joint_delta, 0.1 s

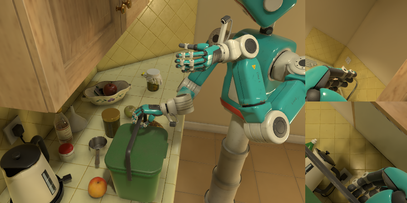R joints 26 13 -39 103 -42 -83 73, 421 -118 1196, 59 -21 -78, 62 -51 60, 19, tips 10 15 82, 14 44 83, 3 44 83, -8 44 80, -18 39 72. L joints 67 15 -33 124 3 -90 125, 391 33 1500, 72 -70 2, -69 -72 -5, 63, tips 10 8 81, 14 -69 82, 3 -70 83, -8 -70 80, -19 -69 68. Torso joints 629. Camera 720 407 1716, -46 -67 -58, -83 56 0

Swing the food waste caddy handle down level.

R501499501488499509507491t500505500i500494500m500495500r500495500l500495500
